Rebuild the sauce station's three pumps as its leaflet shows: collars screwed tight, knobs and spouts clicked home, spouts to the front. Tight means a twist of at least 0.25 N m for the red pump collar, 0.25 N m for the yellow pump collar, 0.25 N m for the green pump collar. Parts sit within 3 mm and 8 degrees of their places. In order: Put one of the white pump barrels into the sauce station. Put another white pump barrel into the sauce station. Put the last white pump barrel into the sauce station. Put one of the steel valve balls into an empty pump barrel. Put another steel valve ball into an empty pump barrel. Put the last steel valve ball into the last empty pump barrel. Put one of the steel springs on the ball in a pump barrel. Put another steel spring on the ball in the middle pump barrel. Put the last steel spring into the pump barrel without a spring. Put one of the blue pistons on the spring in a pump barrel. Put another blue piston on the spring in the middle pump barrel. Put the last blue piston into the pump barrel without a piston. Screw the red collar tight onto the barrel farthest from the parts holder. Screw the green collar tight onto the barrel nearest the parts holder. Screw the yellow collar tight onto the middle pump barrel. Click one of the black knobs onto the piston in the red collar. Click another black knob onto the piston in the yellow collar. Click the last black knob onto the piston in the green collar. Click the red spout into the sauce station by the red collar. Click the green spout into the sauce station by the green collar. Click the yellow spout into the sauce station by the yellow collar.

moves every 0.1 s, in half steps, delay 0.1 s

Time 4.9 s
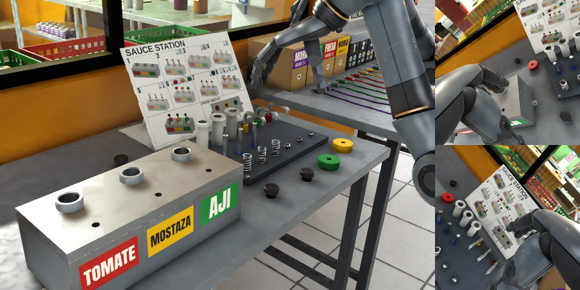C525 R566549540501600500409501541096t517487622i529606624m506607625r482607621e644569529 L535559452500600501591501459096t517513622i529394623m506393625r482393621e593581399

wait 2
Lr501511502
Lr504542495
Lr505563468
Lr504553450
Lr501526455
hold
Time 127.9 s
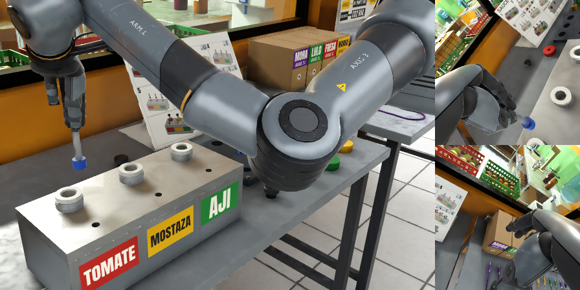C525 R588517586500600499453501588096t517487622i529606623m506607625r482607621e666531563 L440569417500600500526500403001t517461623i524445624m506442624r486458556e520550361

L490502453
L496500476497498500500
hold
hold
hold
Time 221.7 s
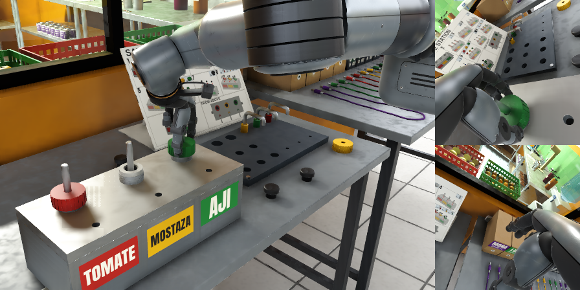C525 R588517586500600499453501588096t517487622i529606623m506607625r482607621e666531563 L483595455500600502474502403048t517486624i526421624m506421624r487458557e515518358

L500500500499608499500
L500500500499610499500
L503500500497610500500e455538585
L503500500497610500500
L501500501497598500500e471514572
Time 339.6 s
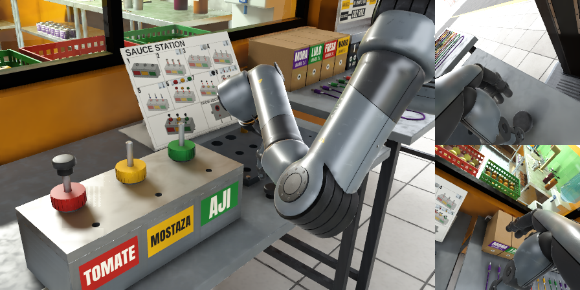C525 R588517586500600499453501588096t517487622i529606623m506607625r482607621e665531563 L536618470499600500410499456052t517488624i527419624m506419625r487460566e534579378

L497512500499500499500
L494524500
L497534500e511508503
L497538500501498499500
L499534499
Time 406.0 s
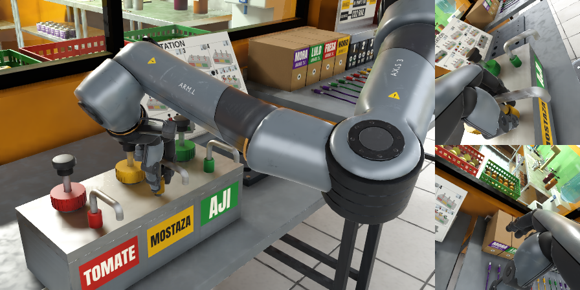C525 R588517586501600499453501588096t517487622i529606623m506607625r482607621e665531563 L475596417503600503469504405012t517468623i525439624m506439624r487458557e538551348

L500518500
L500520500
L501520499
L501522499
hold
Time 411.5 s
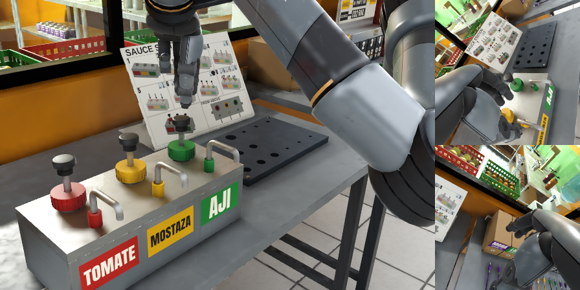C525 R588517586500600499453501588096t517487622i529606623m506607625r482607621e665531563 L487550405500600500503500400040t517481623i526425625m506425625r487460566e550547341

hold
hold
hold
hold
hold
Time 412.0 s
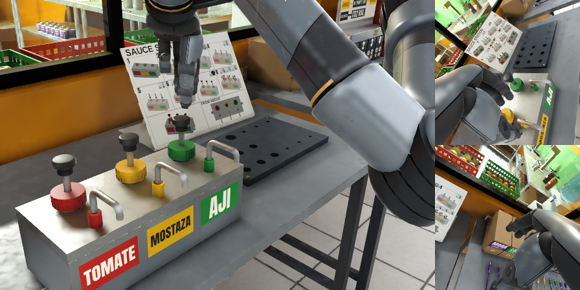C525 R588517586500600499453501588096t517487622i529606623m506607625r482607621e665531563 L487550405500600500503500400040t517481623i526425625m506425625r487460566e550547341

hold
hold
hold
hold
hold
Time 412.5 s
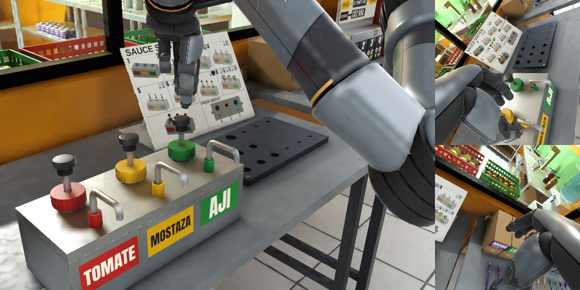C525 R588517586500600499453501588096t517487622i529606623m506607625r482607621e665531563 L487550405500600500503500400040t517481623i526425625m506425625r487460566e550547341

done
